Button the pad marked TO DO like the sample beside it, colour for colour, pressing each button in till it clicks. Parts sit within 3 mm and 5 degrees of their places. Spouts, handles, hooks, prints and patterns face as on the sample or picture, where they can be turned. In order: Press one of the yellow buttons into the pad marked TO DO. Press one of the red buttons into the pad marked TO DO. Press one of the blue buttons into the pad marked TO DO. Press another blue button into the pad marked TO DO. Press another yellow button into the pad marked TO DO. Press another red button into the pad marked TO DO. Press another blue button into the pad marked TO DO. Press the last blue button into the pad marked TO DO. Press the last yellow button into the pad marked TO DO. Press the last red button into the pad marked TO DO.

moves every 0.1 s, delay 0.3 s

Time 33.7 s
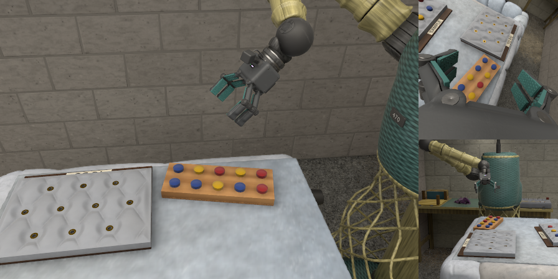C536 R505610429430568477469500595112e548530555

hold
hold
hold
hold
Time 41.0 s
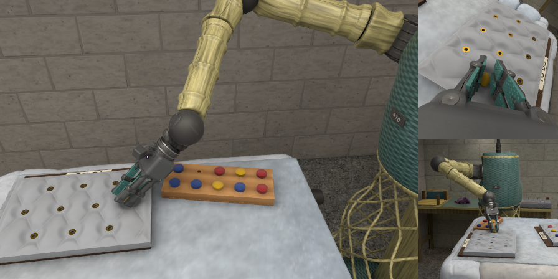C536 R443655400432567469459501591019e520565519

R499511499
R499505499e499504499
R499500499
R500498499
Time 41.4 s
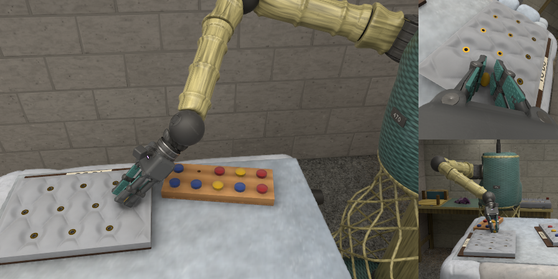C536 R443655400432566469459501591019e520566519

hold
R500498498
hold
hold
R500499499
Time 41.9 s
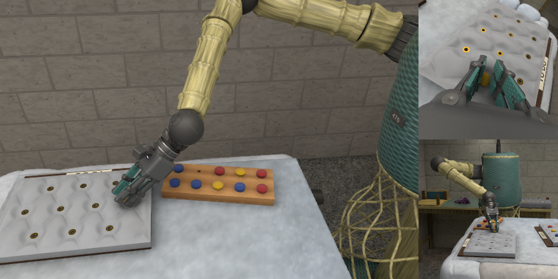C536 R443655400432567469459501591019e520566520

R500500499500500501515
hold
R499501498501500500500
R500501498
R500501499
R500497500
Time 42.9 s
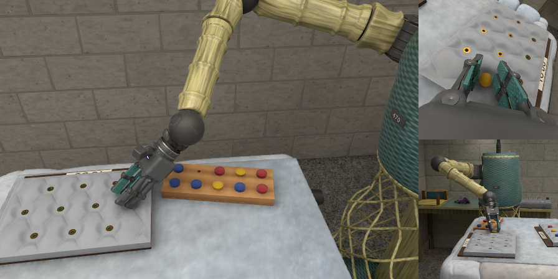C536 R443655400432566469459500591034e520565519

R533469504500495500500e512477520
R543477506500494500500e513481524
R549486507500493499500e513485524
R551493506500492499500e512490524
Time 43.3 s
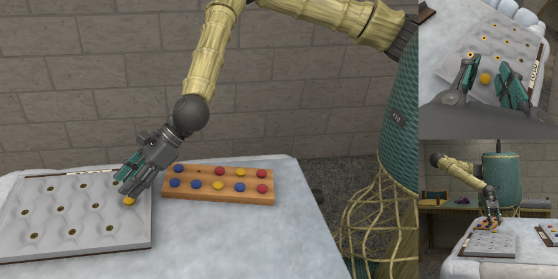C536 R446645400432566468458500591040e522557523

R552496506500491500500e511494523
R553499506501491499500e510496522
R553500507501491499500e510497521
R552501507500491499500e510498520
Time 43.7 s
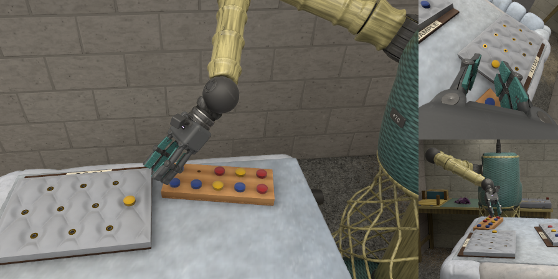C536 R468637404436566461448500585040e528551534

R553503506500490499500e509500519
R553505506500491499500e508502517
R552508506500492499500e506505514
R551512506501492500500e503508512
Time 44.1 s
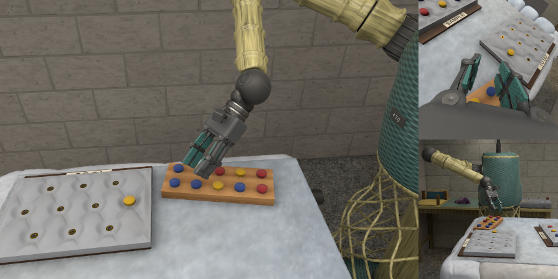C536 R492636407442567453437500578040e532550543

R548515506501493500500e500513509
R541516505500494499500e499515507
R532514503500496499500e497514504
R522511502
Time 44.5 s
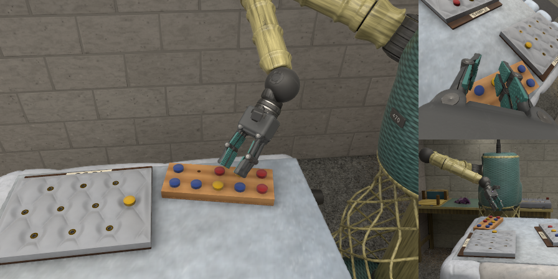C536 R514639410449567446428500569040e535552550

R513507501500499500500
hold
hold
R500500500
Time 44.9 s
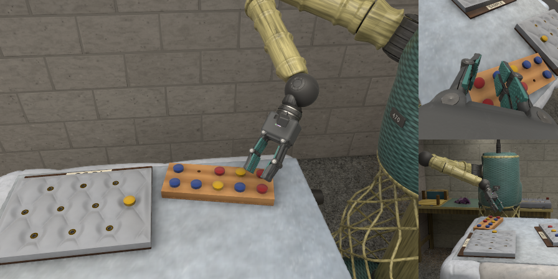C536 R529645412452567444424500565040e534558551

hold
R500501499
R500506498
R500512497501500499500
R500516496
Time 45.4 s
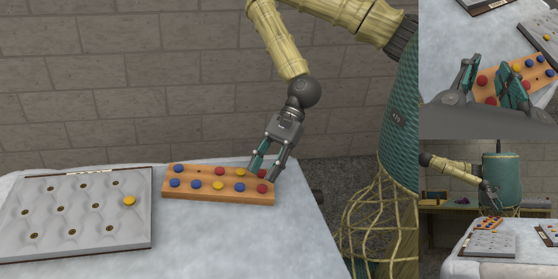C536 R530646412453567443423500564040e534559552

R501517497
R501514498
R501509499
R501506500
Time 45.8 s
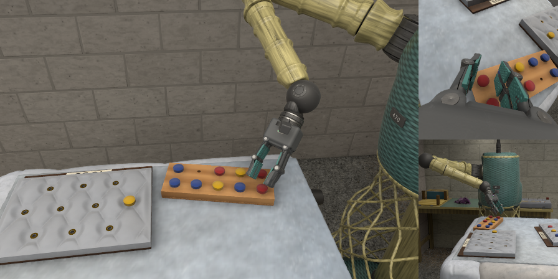C536 R530651411453568444423500564040e532562549

R500503500
hold
hold
R500500500500500500460
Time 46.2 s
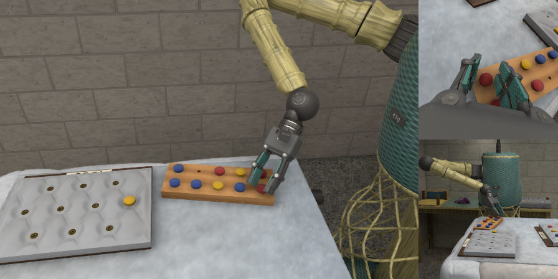C536 R531655410453568444423500564040e530566548

hold
hold
hold
hold
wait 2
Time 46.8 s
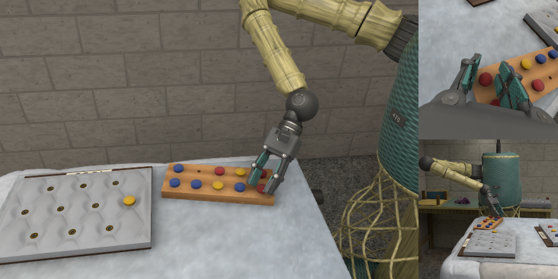C536 R530656411453568444423500564040e530566548

hold
hold
hold
R500495499e501500503
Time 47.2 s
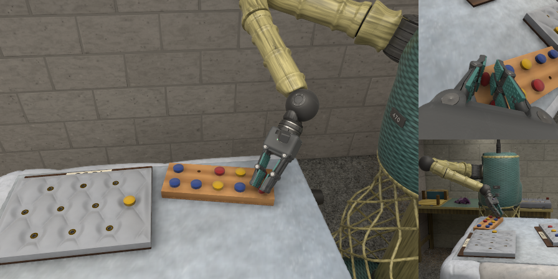C536 R530656411453568444423500564019e530566548

R499488499e503493504
R496478500
R490471501500501500500
R477467501500503500500
R464469501500505500500e511473504
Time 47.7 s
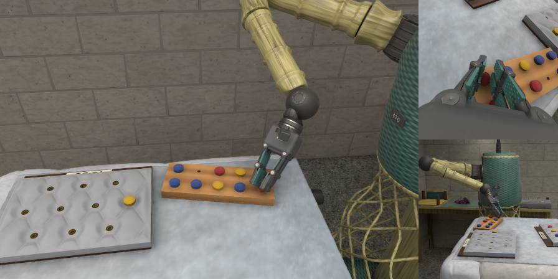C536 R530653410453568444423500564019e531565549

R454476501500506500500e508480502
R448485502500508501500e504486498
R447491502500509501500e500493495
R447495502500509500500e497497493
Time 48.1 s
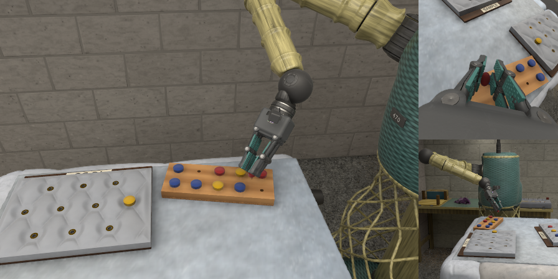C536 R520640411451568446426500567019e535552551

R446498502500509500500e495498491
R445499502500510501500e493501488
R446500503500510501500e492503486
R447501503500510501500e491503485
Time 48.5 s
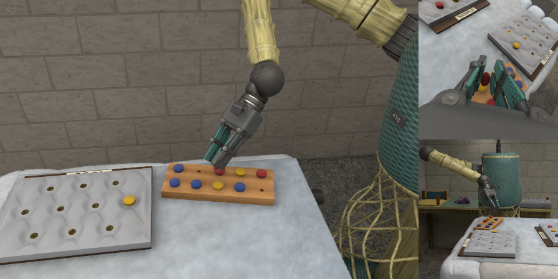C536 R497635412445568452435500576019e536548549

R446501503500510501500e490504483
R446502502500510500500e489507481
R446505502500509500500e489508481
R447508502500508501500e488510479
